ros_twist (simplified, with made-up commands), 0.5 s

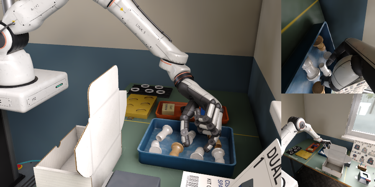R 797 -85 41, -6 -67 -74, 100 -9 0, 23, tips 21 35 176, 22 97 178, 9 62 106, -14 58 94, -31 56 85. Base. Camera 866 -813 478, -30 88 -36, 95 33 0

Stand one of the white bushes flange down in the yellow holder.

twist: {linear: {x: 0.000, y: 0.002, z: -0.028}, angular: {x: 0.00, y: 0.00, z: 0.00}}
gripper: {position: 0.023}
thumb: {thumb_x: 0.000, thumb_y: 0.000, thumb_z: 0.000}
index: {index_x: 0.000, index_y: 0.000, index_z: 0.000}
middle: {middle_x: 0.000, middle_y: 0.000, middle_z: 0.000}
ring: {ring_x: 0.000, ring_y: 0.000, ring_z: 0.000}
little: {little_x: 0.000, little_y: 0.000, little_z: 0.000}
cmd_vel: {linear: {x: 0.000, y: 0.000}, angular: {z: 0.000}}
